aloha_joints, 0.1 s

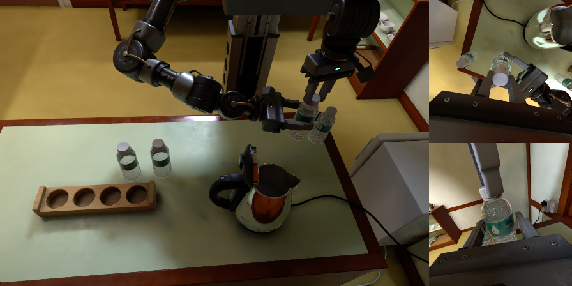R joints 45 35 -64 102 -22 14 -128, 515 5 1019, 15 99 -9, 99 -15 0, 64. L joints 123 -4 -123 91 -54 32 -163, 516 4 1091, 0 0 -100, 20 -98 0, 31. Torso joints 790. Camera 998 -328 1568, -59 11 -80, 10 99 5
[2.141, -0.076, -2.142, 1.580, -0.946, 0.566, -2.844, 0.28, 0.792, 0.608, -1.112, 1.786, -0.383, 0.241, -2.229, 0.59, 0.790]

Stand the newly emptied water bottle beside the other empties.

[2.142, -0.075, -2.141, 1.581, -0.946, 0.567, -2.843, 0.19, 0.792, 0.602, -1.114, 1.786, -0.382, 0.234, -2.230, 0.59, 0.790]
